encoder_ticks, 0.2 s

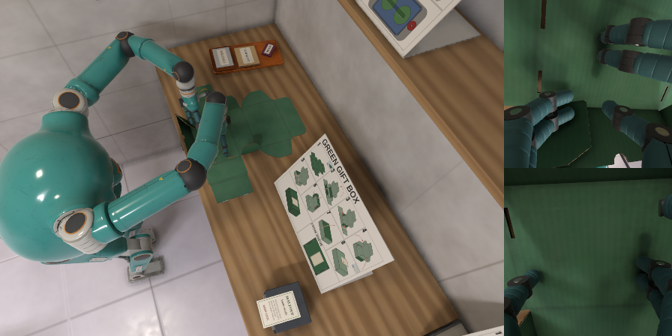R joints 130 26 -91 65 108 -82 -26, 560 63 868, 0 0 -100, -1 100 0, 113, tips 0 -65 145, 12 64 147, -12 65 146. L joints 102 71 -58 110 -78 85 -19, 489 147 900, 1 -25 -97, 13 -96 25, 32, tips 0 25 145, 12 -25 147, -12 -24 147. Torso joints 365. Base. Camera 399 -647 1979, 19 44 -88, 94 -35 3
3526,2344,1008,2784,3276,1116,1750,113,0,-65,145,12,64,147,-12,65,146,3210,2861,1391,3299,1160,3018,1828,32,0,25,145,12,-25,147,-12,-24,147,365,0,0,2048

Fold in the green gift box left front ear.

3520,2328,996,2770,3269,1114,1752,112,0,-63,146,12,67,147,-12,64,146,3203,2858,1393,3323,1153,3008,1809,31,0,25,145,12,-24,146,-12,-22,147,365,0,0,2048
